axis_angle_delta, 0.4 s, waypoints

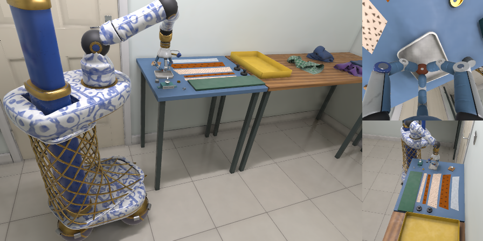R 546 33 832, -1 -1 -100, -99 15 0, 21, tips 0 -19 132, 16 8 133, -16 9 133. Base. Camera -520 -862 1404, 69 47 -56, 61 -79 10

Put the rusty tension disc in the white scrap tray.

position: -0.2 -0.1 -0.5; rotation: 0.04 -0.93 0.37 0.1; gripper: 0.6; thumb: 0.0 0.3 -0.2; index: -0.4 -0.2 -0.2; middle: 0.4 -0.3 -0.2
base: 0.0 0.0 0.0
